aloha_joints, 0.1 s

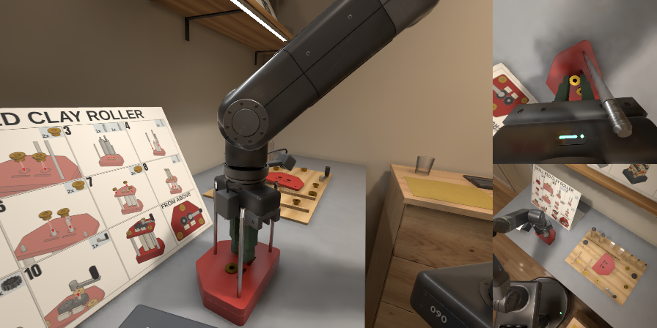R joints 13 39 94 0 47 138, 493 -169 46, -1 0 -100, -49 87 0, 19. Torso joints 424. Base. Camera 561 150 291, -20 -94 -28, -98 19 4
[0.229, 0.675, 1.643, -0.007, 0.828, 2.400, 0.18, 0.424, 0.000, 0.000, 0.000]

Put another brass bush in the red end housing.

[0.226, 0.679, 1.650, -0.012, 0.811, 2.407, 0.31, 0.424, 0.000, 0.000, 0.000]
